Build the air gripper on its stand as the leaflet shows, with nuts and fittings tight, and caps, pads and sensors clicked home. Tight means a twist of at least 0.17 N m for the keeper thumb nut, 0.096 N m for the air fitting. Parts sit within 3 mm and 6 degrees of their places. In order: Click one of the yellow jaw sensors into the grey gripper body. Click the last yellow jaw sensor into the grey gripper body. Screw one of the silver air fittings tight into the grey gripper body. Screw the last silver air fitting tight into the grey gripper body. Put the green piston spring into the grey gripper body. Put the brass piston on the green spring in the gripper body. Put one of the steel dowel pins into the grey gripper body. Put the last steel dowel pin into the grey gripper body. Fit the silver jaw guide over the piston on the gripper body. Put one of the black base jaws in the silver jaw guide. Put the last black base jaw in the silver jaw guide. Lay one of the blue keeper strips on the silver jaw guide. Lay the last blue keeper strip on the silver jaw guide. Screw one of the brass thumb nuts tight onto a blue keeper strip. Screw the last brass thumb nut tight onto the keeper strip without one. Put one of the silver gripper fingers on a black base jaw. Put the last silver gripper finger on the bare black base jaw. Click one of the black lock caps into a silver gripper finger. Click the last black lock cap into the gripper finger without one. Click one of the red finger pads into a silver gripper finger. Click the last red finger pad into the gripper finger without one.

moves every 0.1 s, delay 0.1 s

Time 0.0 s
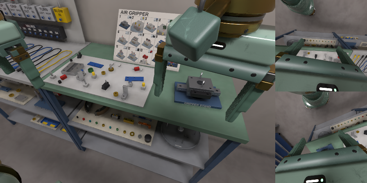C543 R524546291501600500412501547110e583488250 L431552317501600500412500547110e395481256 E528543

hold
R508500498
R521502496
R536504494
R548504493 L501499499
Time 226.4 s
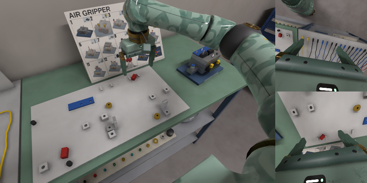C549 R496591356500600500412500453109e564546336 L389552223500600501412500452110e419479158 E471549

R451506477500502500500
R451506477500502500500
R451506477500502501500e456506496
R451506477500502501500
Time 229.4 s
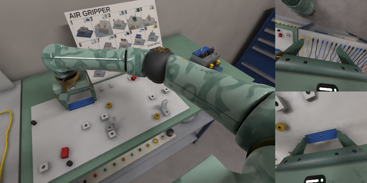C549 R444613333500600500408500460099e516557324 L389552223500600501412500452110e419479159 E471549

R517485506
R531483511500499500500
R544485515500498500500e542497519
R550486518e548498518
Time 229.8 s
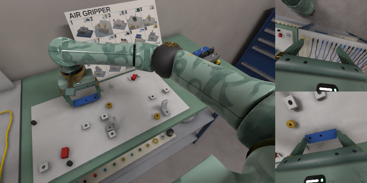C549 R454608336500600501409500458099e529555331 L389552223500600501412501452110e419479159 E471549

R551486518499498499500
R551486518499498499500
R551486518499498499500
R551486518500498499500
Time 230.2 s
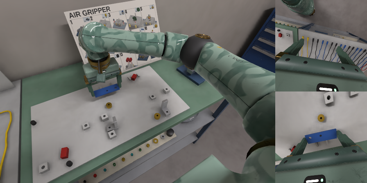C549 R475602344499600500410500456099e550552336 L389552223500600501412501452110e419479158 E471549

R552486518500498499500
R552486518500498500500
R551486518499498500500
R551486518499498499500e541495492
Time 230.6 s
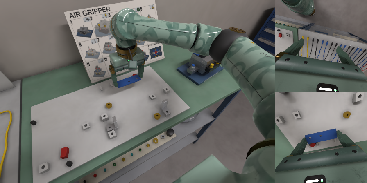C549 R497596351499600500412499453099e569548335 L389552223500600501412501452110e419479158 E471549

R552486518500498499500
R551486517500498499500
R551486518500498500500
R551486519500498500500
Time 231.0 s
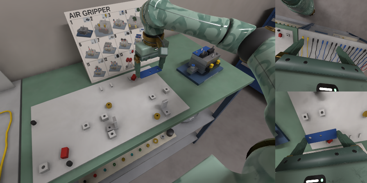C549 R518590359500600500413500450099e586545330 L389552223500600501412501452110e419479158 E471549

R551486518500498500500
R551486518500498499500
R550486518500498499500
R550487517500498500500
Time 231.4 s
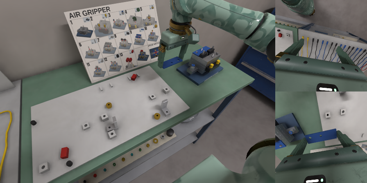C549 R540585367500600500415500447099e598542323 L389552223500600501412501452110e419479158 E471549

R550487517501498500500
R550487517501498499500
R550486518
R550486518500498500500
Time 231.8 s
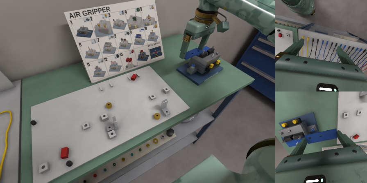C549 R562579375500600500417500445099e605540318 L389552223500600501412501452110e419479158 E471549

R549488517501498500500
R543495515501498499500
R535504513
R521512508
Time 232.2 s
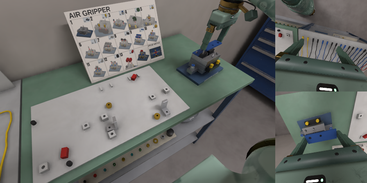C549 R581576382500600499418499442099e607539317 L389552223500600501412500452110e419479158 E471549

R508516504
R501511501
hold
R499500499
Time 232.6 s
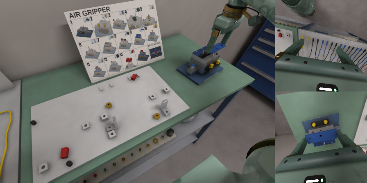C549 R585581383500600500419500442099e607541316 L389552223500600501412500452110e419479158 E471549

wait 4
R500499500
hold
hold
R500505500
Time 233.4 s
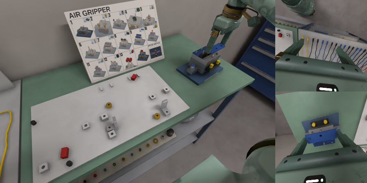C549 R585581383500600500418500442099e607541316 L389552223500600501412500452110e419479158 E471549

R500511499
R500513499
R500512500
R500509500
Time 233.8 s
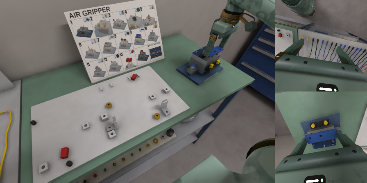C549 R585586383500600500418500442099e608542315 L389552223500600501412500452110e419479158 E471549

R500507500
hold
hold
hold
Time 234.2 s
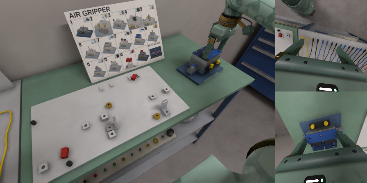C549 R585588383500600500418500442099e608542315 L389552223500600501412500452110e419479158 E471549

R500503499
R500507500
R500507500
R500505500
hold
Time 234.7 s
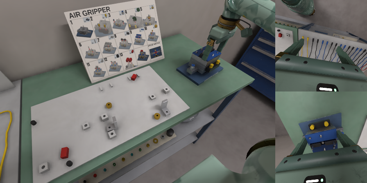C549 R585590383500600500419500442099e608543315 L389552223500600501412500452110e419479158 E471549

hold
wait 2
R500500500500500500510
hold
hold
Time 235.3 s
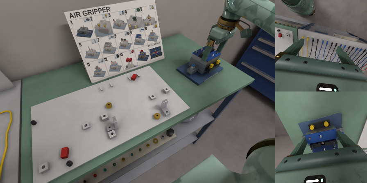C549 R585591383500600500418500442109e608543315 L389552223500600501412500452110e419479158 E471549

R500500499
R500497499
R499487498500499500500
R496476495500498500460
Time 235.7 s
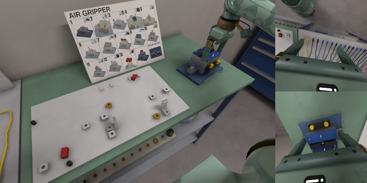C549 R585589383500600500419500442109e608543315 L389552223500600501412500452110e419479158 E471549

R485476484500493500460
R473483472500488500460
R465494464500485500468
R462502461500484500500
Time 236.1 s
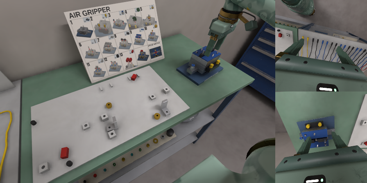C549 R577581375500600501426501432044e612540312 L389552223500600501412500452110e419479159 E471549

R460506459499483500500
R460506459499482500500
R460506458499482500500
R460506458499482501500
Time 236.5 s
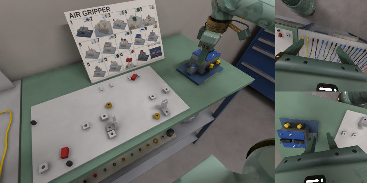C549 R560583358501600501446501416037e613540310 L389552223500600501412500452110e419479158 E471549

R460506459499482501500
R460506459499483500500
R459506459499483500500
R459505459499482500500
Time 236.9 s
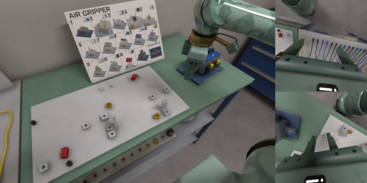C549 R543586340501600501469501405037e608543315 L389552223500600501412500452110e419479159 E471549

R459505459499482500500
R460507459499483500500
R464511463499484501500
R470515470499487501500
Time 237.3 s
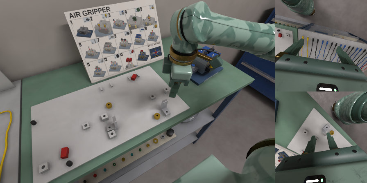C549 R526589324501600501494501400037e595547325 L389552223500600501412500452110e419479158 E471549

R481520481499492500500
R492521491
R498514497500499501500
hold
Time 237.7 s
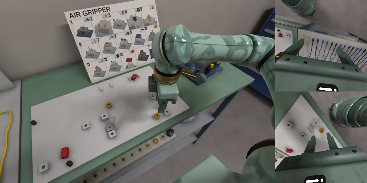C549 R519597317501600500504500400037e590552327 L389552223500600501412500452110e419479158 E471549

hold
hold
hold
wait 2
R500509500
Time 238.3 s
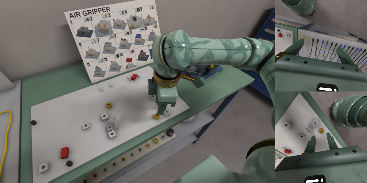C549 R519597317500600500504500400037e590552327 L389552223500600501412500452110e419479158 E471549

R500520499
R499526499
R499526500500499500500
R499522499
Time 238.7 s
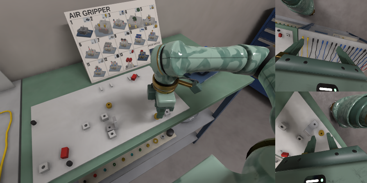C549 R519606317500600500504500400037e590558325 L389552223500600501412500452110e419479158 E471549

R500516499
R500508500
R500502500500500500463
hold
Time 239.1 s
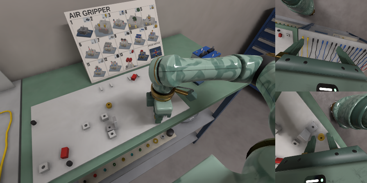C549 R519611317500600500505500400037e590561324 L389552223500600501412500452110e419479158 E471549

hold
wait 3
R501498500
R501488500
R500475500
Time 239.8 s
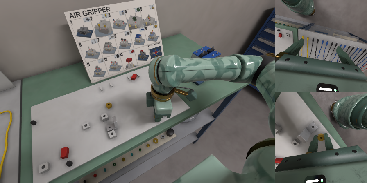C549 R519611316500600500505500400022e591560324 L389552223500600501412500452110e419479158 E471549

R500466500
R502463501500498500500
R508462506500493500500
R514463513500488500500
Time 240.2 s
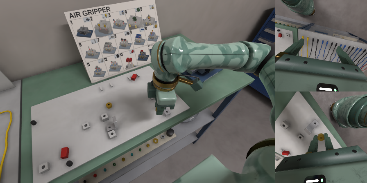C549 R520596317500600500508500400022e592550326 L389552223500600501412500452110e419479158 E471549

R523469522500480500500
R531478529500473499500e527493484
R537486535500469499500
R538491537500468500500
